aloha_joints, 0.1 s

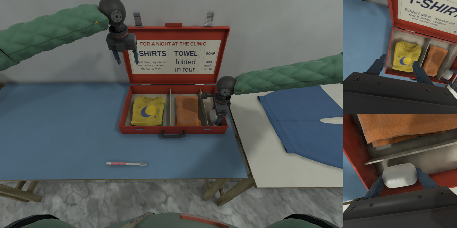R joints 97 50 -125 117 -100 62 -21, 648 -240 56, 0 0 -100, 100 0 0, 84. L joints 85 48 -79 109 -99 94 60, 773 201 310, 14 0 -99, 0 -100 0, 72. Torso joints 713. Base. Head 0 50. Camera 141 0 687, 64 0 -77, 0 -100 0
[1.476, 0.830, -1.371, 1.906, -1.719, 1.640, 1.056, 0.66, 1.698, 0.868, -2.173, 2.048, -1.754, 1.079, -0.369, 0.76, 0.713, 0.000, 0.000, 0.000, -0.001, 0.871]

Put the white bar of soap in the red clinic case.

[1.476, 0.830, -1.371, 1.907, -1.719, 1.640, 1.056, 0.66, 1.676, 0.864, -2.176, 2.038, -1.773, 1.065, -0.363, 0.71, 0.713, 0.000, 0.000, 0.000, -0.001, 0.871]
